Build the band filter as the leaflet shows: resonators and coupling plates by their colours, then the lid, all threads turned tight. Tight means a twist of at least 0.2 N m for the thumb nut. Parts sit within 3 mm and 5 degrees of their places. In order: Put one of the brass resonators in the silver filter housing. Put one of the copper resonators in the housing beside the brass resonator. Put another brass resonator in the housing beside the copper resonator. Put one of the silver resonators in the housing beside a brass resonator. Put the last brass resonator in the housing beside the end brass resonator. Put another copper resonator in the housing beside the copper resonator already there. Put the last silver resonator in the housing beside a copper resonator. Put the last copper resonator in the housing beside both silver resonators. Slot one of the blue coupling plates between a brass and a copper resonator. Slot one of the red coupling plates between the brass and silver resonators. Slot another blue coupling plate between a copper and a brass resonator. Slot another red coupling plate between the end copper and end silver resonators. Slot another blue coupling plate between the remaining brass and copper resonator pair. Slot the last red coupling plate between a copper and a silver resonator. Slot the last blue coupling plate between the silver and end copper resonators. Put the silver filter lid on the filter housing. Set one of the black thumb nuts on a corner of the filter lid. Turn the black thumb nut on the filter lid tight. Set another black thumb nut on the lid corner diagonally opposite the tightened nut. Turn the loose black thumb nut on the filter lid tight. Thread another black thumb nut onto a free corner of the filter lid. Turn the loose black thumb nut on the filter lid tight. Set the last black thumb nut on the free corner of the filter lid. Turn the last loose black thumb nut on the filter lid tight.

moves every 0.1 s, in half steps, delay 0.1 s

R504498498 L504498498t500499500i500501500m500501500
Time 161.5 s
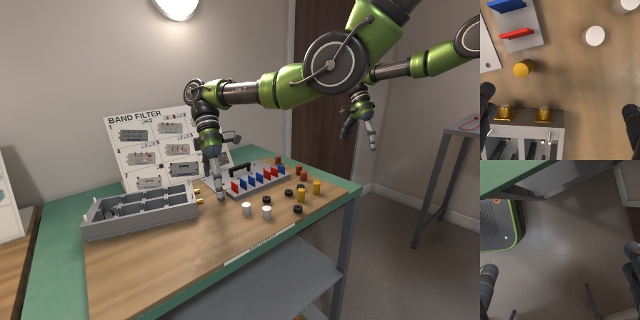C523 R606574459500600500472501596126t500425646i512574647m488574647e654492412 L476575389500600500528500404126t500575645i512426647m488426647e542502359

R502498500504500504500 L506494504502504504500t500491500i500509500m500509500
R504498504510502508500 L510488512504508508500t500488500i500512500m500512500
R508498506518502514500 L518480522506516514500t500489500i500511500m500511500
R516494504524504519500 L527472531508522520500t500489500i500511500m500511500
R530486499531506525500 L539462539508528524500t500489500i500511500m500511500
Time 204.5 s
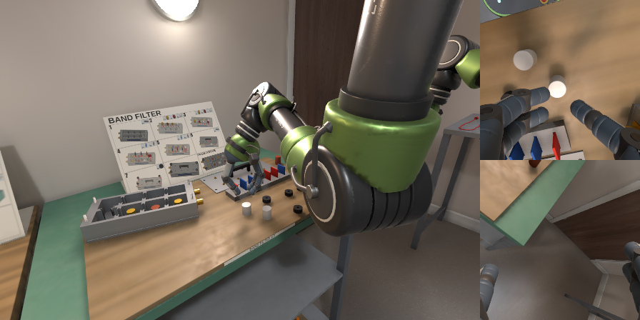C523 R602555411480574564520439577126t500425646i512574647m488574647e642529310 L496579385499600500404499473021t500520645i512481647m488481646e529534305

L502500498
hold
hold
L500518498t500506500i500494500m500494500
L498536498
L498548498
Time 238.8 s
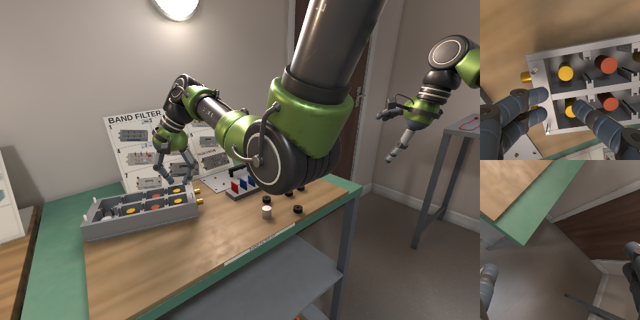C523 R602555411480574564520439576126t500425646i512574647m488574647e642529310 L450572392502600499400502496024t500521646i512480646m488480646e515529321

L639502467500496500500
L639502467500496500500
L637502467500496500500
L637502467500496500500
L637504469500496500500
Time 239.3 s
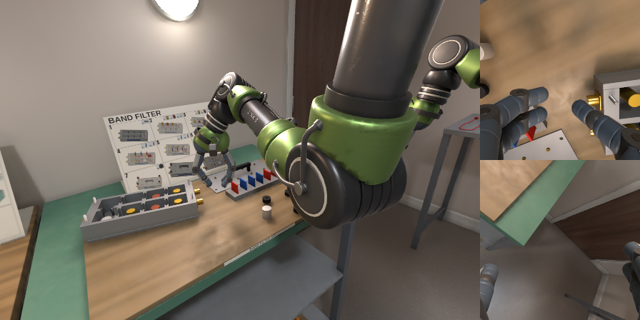C523 R602555411480574564520439576126t500425646i512574647m488574647e642529310 L480572386501600500400501493024t500521646i512480646m488480646e527533308

L629508469500496500500
L617516472
L596526476500498500500
L570536483
L544534489500498500500
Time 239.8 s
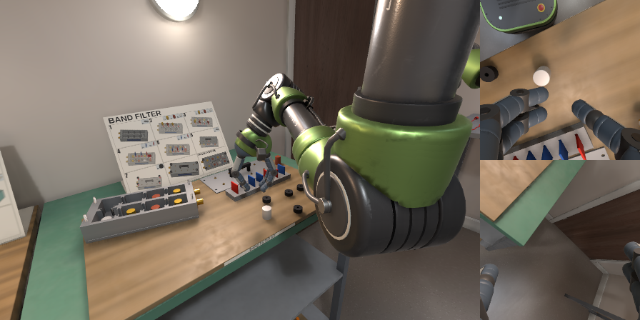C523 R602555411480574564520439576126t500425646i512574647m488574647e642529310 L505574380500600500400500490024t500521646i512480646m488480646e531534298

L522524494
L510512496
hold
hold
hold
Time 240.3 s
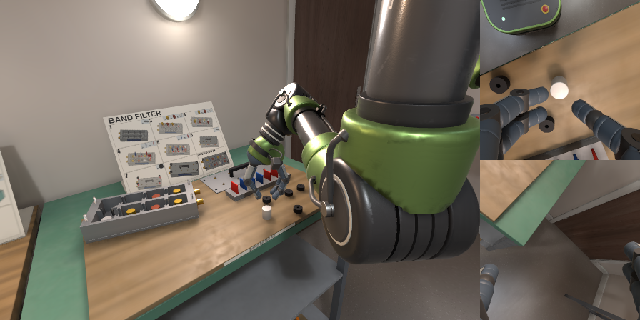C523 R602555411480574564520439577126t500425646i512574647m488574647e642529310 L510579379500600500401500489024t500521646i512480646m488480646e531534296

L500520498500500498500t500505500i500496500m500496500
L500538500
L498550500t500504500
L500546500
L500538498
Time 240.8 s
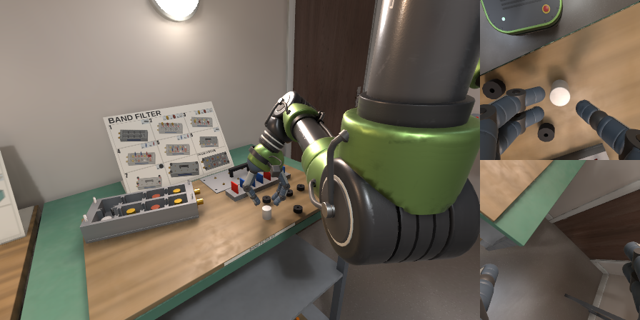C523 R602555411480574564520439577126t500425646i512574647m488574647e642529310 L510584379501600500401500489032t500525646i512476646m488476646e531534295

L500530498
L500520498
L500510498
hold
hold
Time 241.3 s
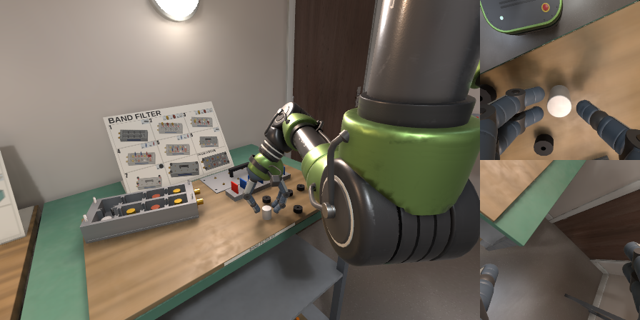C523 R602555411480574564520439577126t500425646i512574647m488574647e642529310 L510590379501600500401501489033t500526646i512476646m488476647e531534295

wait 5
L500500498t500495500i500505500m500505500
hold
Lt500495500m500505500
Lt500495500i500505500m500505500
Lt500495500i500505500m500505500
L500498498t500495500i500505500m500505500
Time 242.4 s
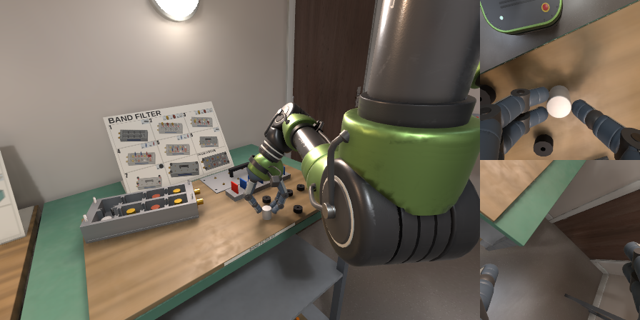C523 R602555411480574564520439576126t500425646i512574647m488574647e642529310 L510590379501600500401501489022t500520646i512481646m488481647e531534295

Lt500498500i500501500m500501500
Lt500495498i500503499m500503499
Lt500490496i500506497m500506497
Lt500489495i500509497m500508497
L500488498m500508497
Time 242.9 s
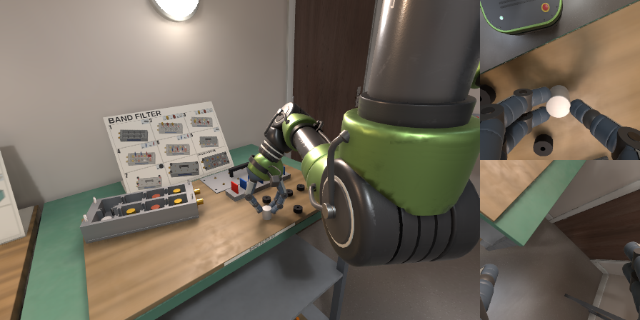C523 R602555411480574564520439577126t500425646i512574647m488574647e642529310 L510590379501600500401501489018t500518646i512482647m488483647e531534295

L500468498t500490496i500509497m500509497
L494440498500496500500i500510497
L484416500500494500500
L460406505500490500500
L430408509500488500500
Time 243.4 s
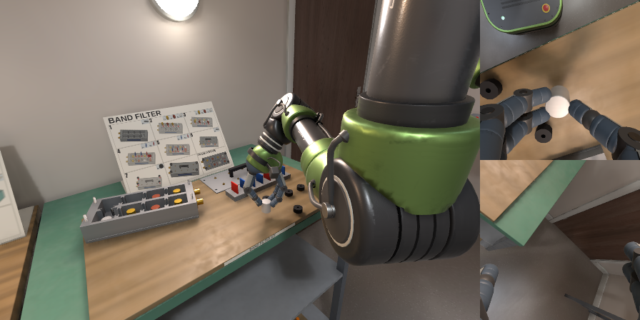C523 R602555411480574564520439576126t500425646i512574647m488574647e642529310 L509583379501600500401501488017t500517645i512483647m488483646e531534296

L398426512500484500500
L374452515500484500500
L358476517500482502500
L352490517500482502500
L350494519500480502500
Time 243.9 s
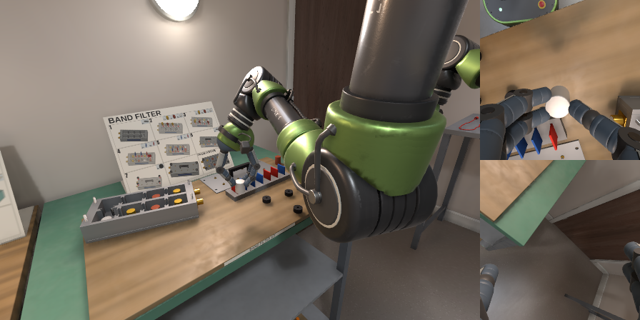C523 R602555411480574564520439577126t500425646i512574647m488574647e642529310 L490570382501600500402501478017t500517645i512483647m488483646e529534305

L350496517500480502500
L350498517500480502500
L350498517500482502500
L350498519500482502500
L350498519502482502500
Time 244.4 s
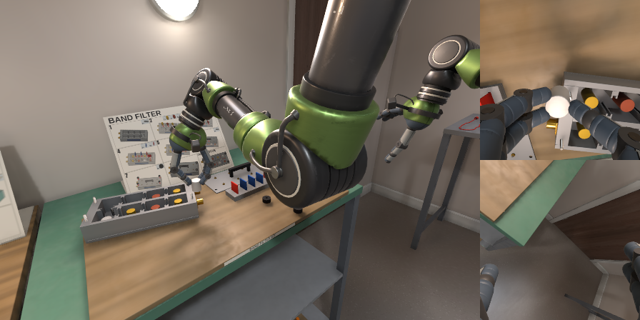C523 R602555411480574564520439577126t500425646i512574647m488574647e642529310 L463569385501600500406501466017t500517645i512483647m488483646e518530319

L350498519502482502500
L352498519502482502500
L360500517500484502500
L370506515500486502500
L392518512500488502500
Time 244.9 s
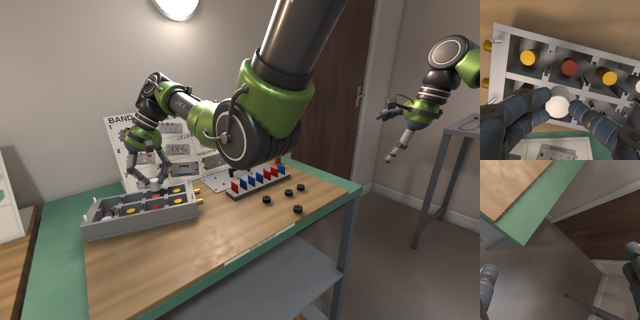C523 R602555411480574564519439577126t500425646i512574647m488574647e642529310 L433569389501600500411501455017t500517645i512483647m488483646e501522332

L420530510500490502500
L450530505
L476520502
L492508500502498502500
hold
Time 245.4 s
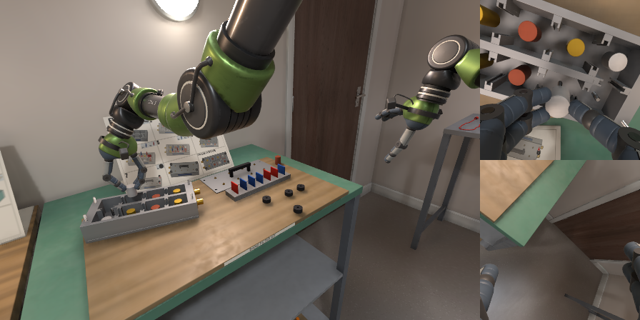C523 R602555411480574564519439576126t500425646i512574647m488574647e642529310 L415574392501600500414501449017t500517645i512483647m488483646e489512339

hold
hold
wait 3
L504496500
hold
hold
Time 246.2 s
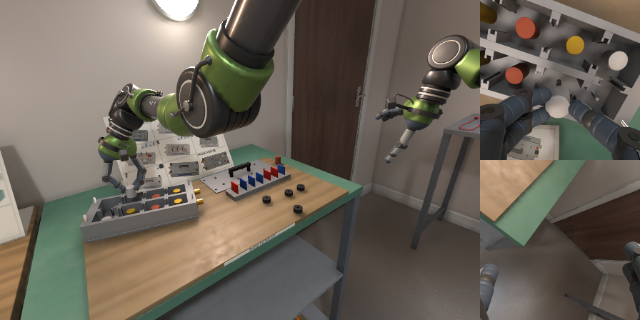C523 R602555411480574564519439576126t500425646i512574647m488574647e642529310 L414575392500600500414500448017t500517645i512483647m488483646e489512339

L502516498502500498500t500491498i500511496m500510497
L502534498504500494500
L502544496
L502542496
L502528498t500489496i500509497m500508497
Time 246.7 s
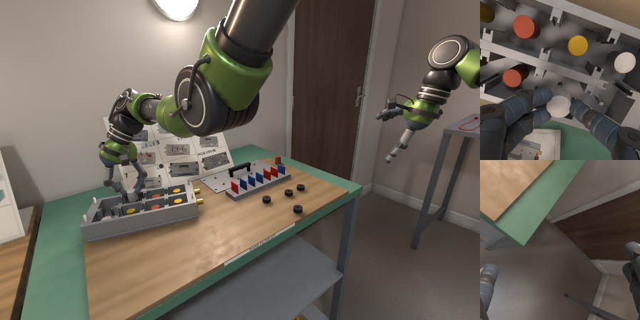C523 R602555411480574564519439576126t500425646i512574647m488574647e642529310 L414579392502600502414503448017t500518646i512484646m488484646e488512339

hold
hold
hold
hold
L504498498t500494498i500504498m500504498
Lt500501500i500501500m500501500
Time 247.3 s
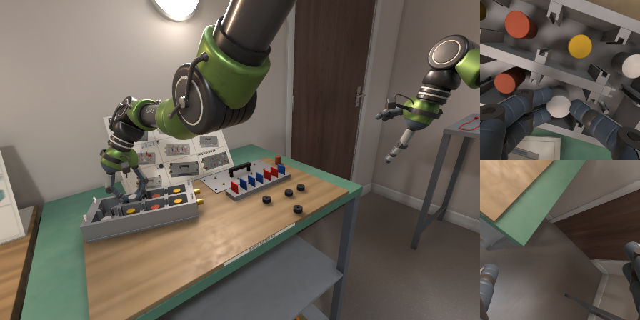C523 R602555411480574564519439576126t500425646i512574647m488574647e642529310 L414583392503600502414504448017t500518646i512484646m488484646e488511339

Lt500502500i500499500m500499500
Lt500503500i500497500m500497500
Lt500502500
Lm500497500
hold
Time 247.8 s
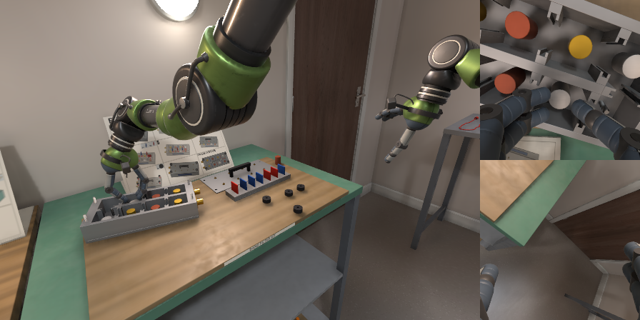C523 R602555411480574564519439576126t500425646i512574647m488574647e642529310 L414583392503600502414504448023t500521646i512481646m488482646e488511339

hold
L502490500
L502476500
L502462498
L502454498
L502460498t500500499
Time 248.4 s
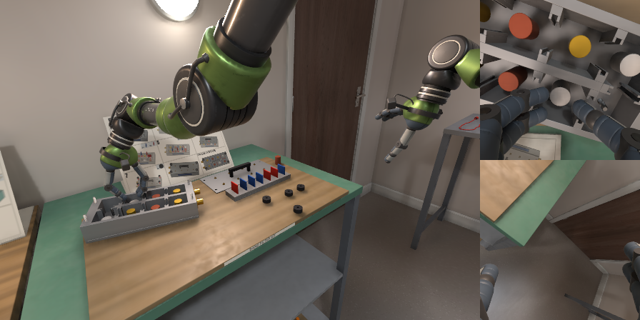C523 R602555411480574564519439576126t500425646i512574647m488574647e642529310 L414581392503600502414504448025t500522646i512480646m488480647e488512339

L502474498
L502486498
hold
hold
hold
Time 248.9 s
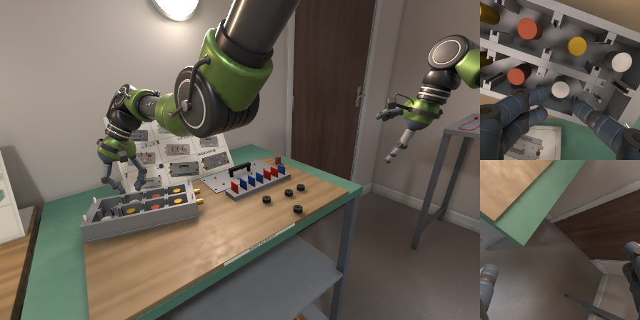C523 R602555411480574564519439576126t500425646i512574647m488574647e642529310 L414576392503600502414504448024t500522645i512480646m488480647e488512338

B503501500
B512502500
B520504500
B520504500
hold
hold
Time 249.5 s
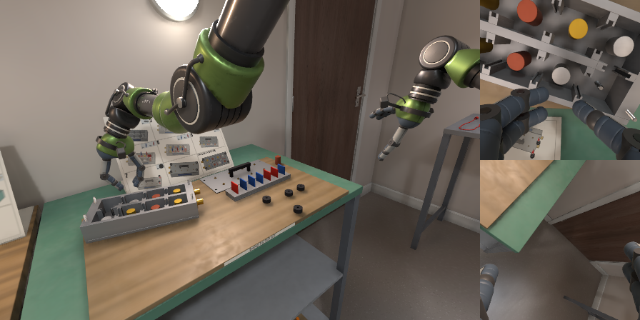C523 R599555415480574565520438576126t500425646i512574647m488574647e638529315 L411575396503600502414504448025t500522645i512480646m488480647e485512344

hold
hold
hold
hold
hold
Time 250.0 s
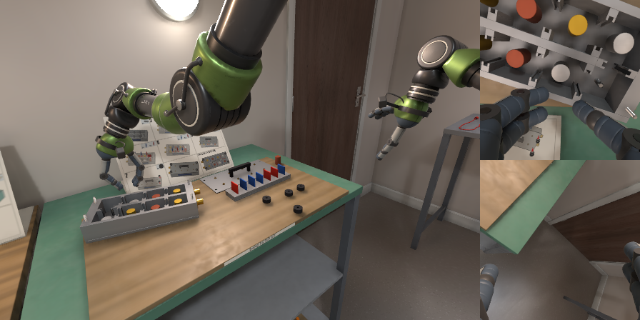C523 R599555415480574565520438576126t500425646i512574647m488574647e638529315 L411575396503600503414504448025t500522645i512480646m488480647e485513344

hold
hold
hold
hold
hold
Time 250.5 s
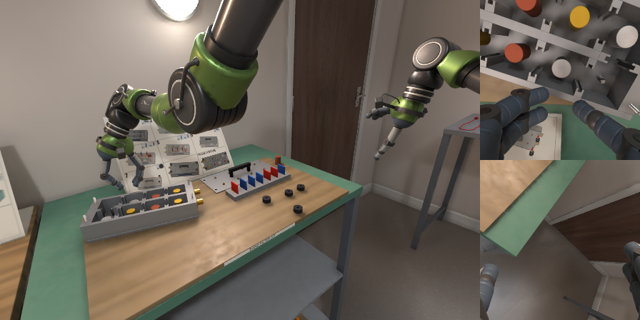C523 R598555417480574564519439577126t500425646i512574647m488574647e638529316 L410576398503600502414504448025t500522645i512480646m488480647e484512344

hold
hold
L520500510500506500500t500504500i500495500m500495500
L542500521500510500500
L569500535500518500500m500496500
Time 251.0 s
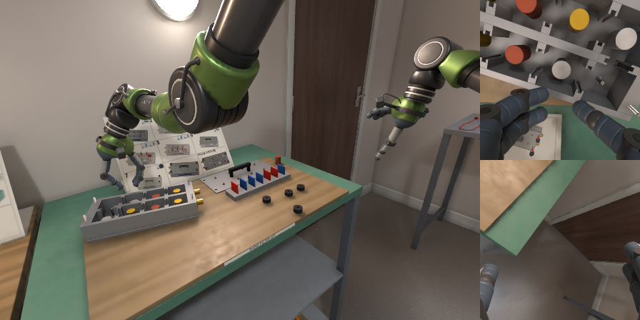C523 R598555417480574564519439577126t500425646i512574647m488574647e638529316 L410576398503600502414504449026t500522645i512479646m488479647e485512344

L589498546500524502500
L609500560500532502500
L621500567500538500500
L630502573500544500500
L634500575500546500500
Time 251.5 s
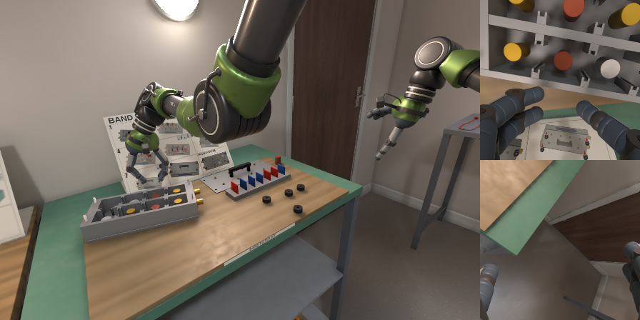C523 R598555417480574564520439576126t500425646i512574647m488574647e638529316 L425576406502600501408503462033t500526645i512475647m488475647e495517344

L634500575500548500500
L634500575500550500500
L634502575500550500500
L636502575500552500500
L636502575500552500500
